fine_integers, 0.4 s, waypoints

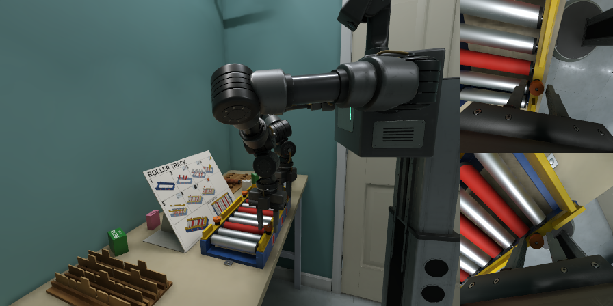R 334 -101 80, 0 0 -100, -59 -81 0, 40. L 385 171 80, 0 0 -100, -97 24 0, 40. Base. Camera 327 861 452, 24 -95 -18, -97 -23 -5
33405,-10089,8006,29843,-9795,-45,3994,38520,17120,7966,19380,-24716,-71,3988,0,0,0

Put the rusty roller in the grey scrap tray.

35211,-11862,12818,29941,-9528,89,4994,38519,17151,10416,19388,-24723,-46,3988,18,0,3
